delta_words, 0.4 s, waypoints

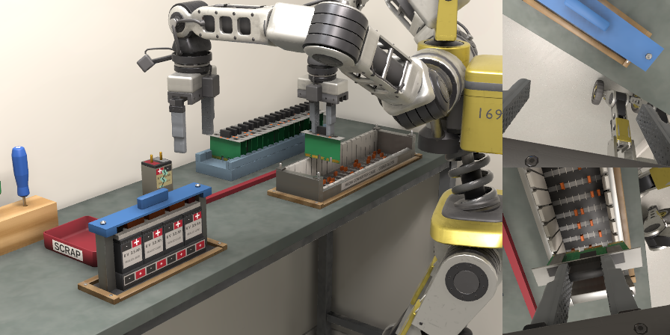R 162 537 1887, 3 100 4, 78 0 -63, 31. L -106 422 1441, 0 100 0, 35 0 94, 110. Base. Camera 687, 0 32 95, 100 1 0

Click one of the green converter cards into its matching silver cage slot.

R left 2 down 31 away 1 tipaway 0 close 31 L right 0 B500500500
